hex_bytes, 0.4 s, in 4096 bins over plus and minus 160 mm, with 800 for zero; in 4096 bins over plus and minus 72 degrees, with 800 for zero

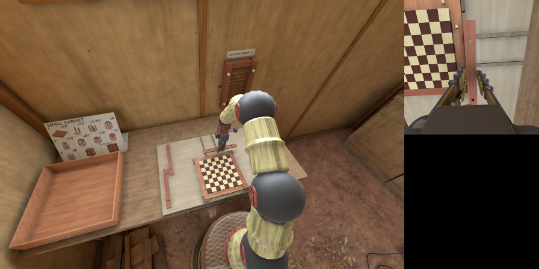R 129 882 608, -1 100 1, -24 -1 97, 26. Base. Camera 969, 0 77 63, 100 0 0

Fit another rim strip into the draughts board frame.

9B26AE89B8067EB7EADE6800800800
